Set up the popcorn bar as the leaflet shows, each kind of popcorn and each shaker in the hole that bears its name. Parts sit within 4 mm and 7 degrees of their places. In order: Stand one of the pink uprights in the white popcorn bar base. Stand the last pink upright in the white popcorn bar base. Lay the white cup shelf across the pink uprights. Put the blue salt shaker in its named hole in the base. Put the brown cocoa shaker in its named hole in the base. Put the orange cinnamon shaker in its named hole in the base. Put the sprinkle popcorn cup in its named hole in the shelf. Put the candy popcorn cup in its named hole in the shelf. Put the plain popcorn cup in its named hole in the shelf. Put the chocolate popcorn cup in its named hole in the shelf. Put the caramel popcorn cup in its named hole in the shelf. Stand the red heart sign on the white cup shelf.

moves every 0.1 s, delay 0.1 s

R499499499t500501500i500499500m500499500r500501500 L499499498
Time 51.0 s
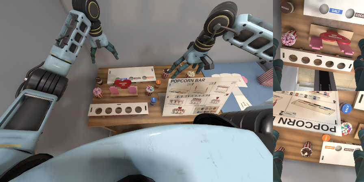C562 R558590326500600500403500477112t519434631i519566631m481566631r481434631e617547280 L453594355500600500597500523112t519566631i519434631m481434631r481566631e424567289 E487562

R492503499501496500500t500512500i500488500m500488500r500512500
R481509501502489500500
R466518503504480501500t500511499i500489499m500489499r500511499
R453525505505472502500t500511499i500490499m500490499r500510499 L499500499
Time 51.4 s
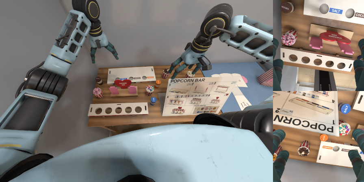C562 R555592327500600501404500471094t519445631i519555632m481555632r481444632e617547282 L453594355500600500597500523112t519566631i519434631m481434631r481566631e424567290 E487562

R443531506506465504500t500512500i500489500m500489500r500511500
R435535506507461505500t500513500i500488500m500488500r500512500
R431538506507458506500t500513500i500488500m500488500r500512500
R429539506506456507500t500512500i500488500m500488500r500512500e462509543
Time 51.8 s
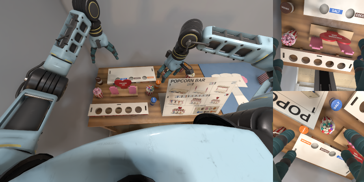C562 R537602329495600506422500438067t519460631i519543631m481543631r481457631e610548292 L453594355500600500597500523112t519566631i519434631m481434631r481566631e424567289 E487562

R428539507506456507500t500512500i500488500m500488500r500512500
R428539507505456508500t500512500i500488500m500488500r500512500
R430538507504457509500t500512500i500488500m500488500r500512500
R433537507503459509500t500507500i500488500m500488500r500512500
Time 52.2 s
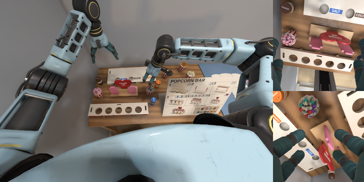C562 R514615332485599506459499409038t519475631i519529631m481529631r481471631e597551306 L453594355500600500597500523112t519566631i519434631m481434631r481566631e424567289 E487562

R441532506503464508500t500505500i500493500m500493500r500507500
R450527505502470507500t500503500i500494500m500494500r500506500
R465519503502479505500t500503500i500495499m500495499r500505499
R480511501501487503500t500510496i500484494m500484494r500516494
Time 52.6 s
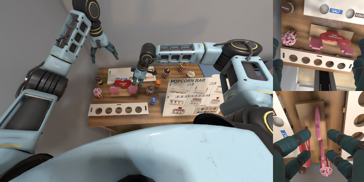C562 R496625334476597500497499400021t519482631i519520631m481520631r481480631e583557314 L453594355500600500597500523112t519566631i519434631m481434631r481566631e425567289 E487562

R491504500501494502500t500504499i500494498m500494498r500506498
Rt500498501i500502501m500502501r500498501
hold
hold
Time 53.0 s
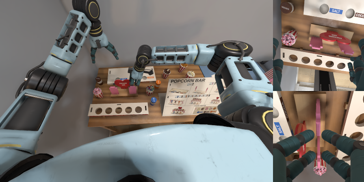C562 R493627334474597499505500400014t519484631i519515630m481515630r481485630e579559315 L453594355500600500597500523112t519566631i519434631m481434631r481566631e425567289 E487562

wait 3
R500499498
hold
hold
R499501498
R499509498
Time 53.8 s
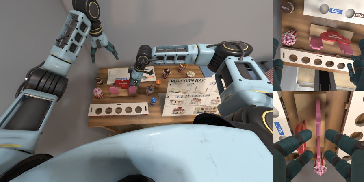C562 R493627334474597499505500400017t519483631i519517631m481517631r481483631e580559315 L453594355500600500597500523112t519566631i519434631m481434631r481566631e425567289 E487562

R499520498e495506501
R499531498
R499536499
R500536499
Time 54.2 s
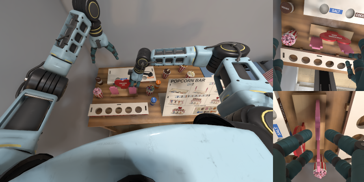C562 R492633334474597499505500400017t519483631i519517631m481517631r481483631e578562315 L453594355500600500597500523112t519566631i519434631m481434631r481566631e425567289 E487562

R500531498
R500521498
hold
hold
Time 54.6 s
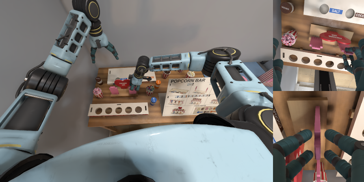C562 R492642334474597498505500400017t519483631i519517631m481517631r481483631e577566315 L453594355500600500597500523112t519566631i519434631m481434631r481566631e425567289 E487562

hold
hold
hold
Rt500505500i500496500m500496500r500504500
hold
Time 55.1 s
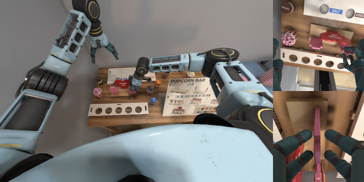C562 R492643334474597499505500400016t519484631i519516631m481516631r481484631e576566315 L453594355500600500597500523112t519566631i519434631m481434631r481566631e425567289 E487562

Rt500505500i500496500m500496500r500504500
Rt500505500i500496500m500496500r500504500
Rt500505500i500496500m500496500r500504500
Rt500501500i500501500m500496500r500504500
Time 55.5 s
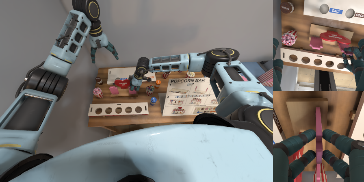C562 R492643334474597499505500400007t519490631i519513631m481512631r481488631e577566315 L453594355500600500597500523112t519566631i519434631m481434631r481566631e425567289 E487562

Rt500502500i500499500m500499500r500501500
Rt500508497i500489496m500490496r500509496
Rt500513493i500480490m500482490r500517491
Rt500516491i500475487m500476487r500523488
R500494499r500522488
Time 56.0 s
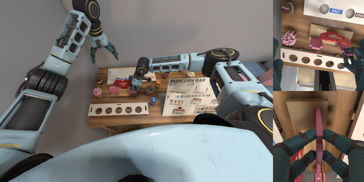C562 R492643334474597499505500400003t519492631i519511631m481510630r481490630e577566315 L453594355500600499597500523112t519566631i519434631m481434631r481566631e425567289 E487562

R500485499m500478488
R504475501500504500500
R511467506500512500500
R524467515500521500500
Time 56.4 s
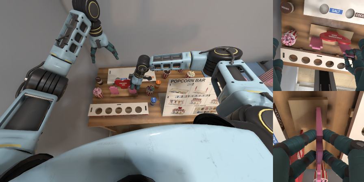C562 R494637335474597500501500400003t519492631i519511631m481510630r481491630e579563315 L453594355500600500597500523112t519566631i519434631m481434631r481566631e425567289 E487562

R538476525500530500500
R548486535500535500500
R554494541500538500500e529490486
R554498546500539500500e524493487
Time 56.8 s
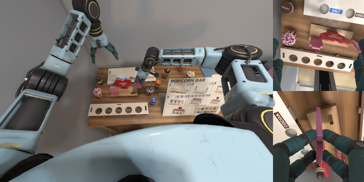C562 R505631343475597507471500404003t519492631i519511631m481510630r481491630e586561312 L453594355500600500597500523112t519566631i519434631m481434631r481566631e425567289 E487562

R551499550500540500500e516494491
R546499554500540500500
R541499557500541499500
R536499560500540499500
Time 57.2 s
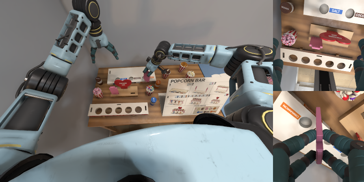C562 R522631362481597518429499430003t519492631i519511631m481510630r481491630e592558309 L453594355500600500597500523112t519566631i519434631m481434631r481566631e424567289 E487562

R531499563501540499500
R526500564501540499500
R522501563501538500500
R517507554501534500500
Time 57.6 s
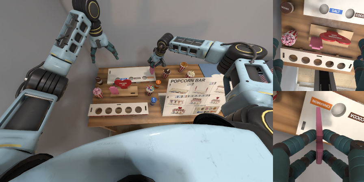C562 R532632383491597523406499466003t519492631i519511631m481510630r481491630e584560313 L453594355500600500597500523112t519566631i519434631m481434631r481566631e424567289 E487562

R511514541501527500500
R506516525501519499500
R502512512
hold
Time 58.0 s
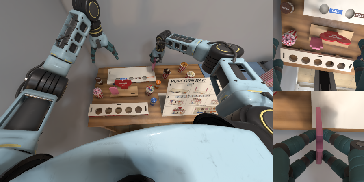C563 R535636394497597525401499490003t519492631i519511631m481510630r481491630e576562315 L453594354500600500597500523112t519566631i519434631m481434631r481566631e425567289 E487562

hold
R499500498501501500500
hold
hold
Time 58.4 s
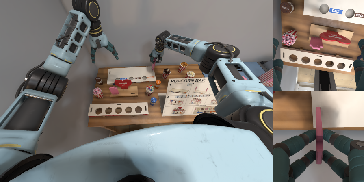C562 R535637395498597526400500492003t519492631i519511631m481510630r481491630e574563316 L453594355500600500597500523112t519566631i519434631m481434631r481566631e424567289 E487562

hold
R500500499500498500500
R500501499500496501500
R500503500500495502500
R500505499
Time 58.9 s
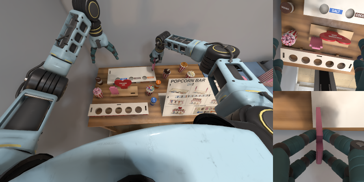C562 R535637395497597525400499490003t519492631i519511631m481510630r481491630e574563316 L453594355500600500597500523112t519566631i519434631m481434631r481566631e424567289 E487562

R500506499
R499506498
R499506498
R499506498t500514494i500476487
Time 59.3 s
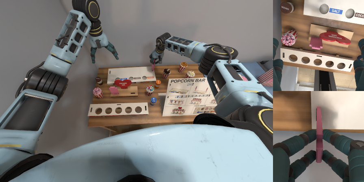C562 R535639395495597525401498488001t519493630i519510630m481510630r481491630e574564316 L453594355500600500597500523112t519566631i519434631m481434631r481566631e424567289 E487562

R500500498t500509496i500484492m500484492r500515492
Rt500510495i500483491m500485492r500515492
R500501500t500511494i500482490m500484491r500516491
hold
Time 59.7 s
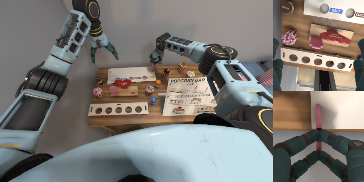C562 R535639396495596526401498488000t519496629i519506629m481505628r481495628e574565317 L453594355500600500597500523112t519566631i519434631m481434631r481566631e425567290 E487562

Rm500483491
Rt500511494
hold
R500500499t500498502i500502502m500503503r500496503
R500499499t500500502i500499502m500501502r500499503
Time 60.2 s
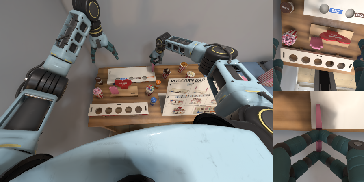C562 R535639395495596526401498488000t519495629i519507630m481505629r481495628e574564316 L453594355500600500597500523112t519566631i519434631m481434631r481566631e425567290 E487562

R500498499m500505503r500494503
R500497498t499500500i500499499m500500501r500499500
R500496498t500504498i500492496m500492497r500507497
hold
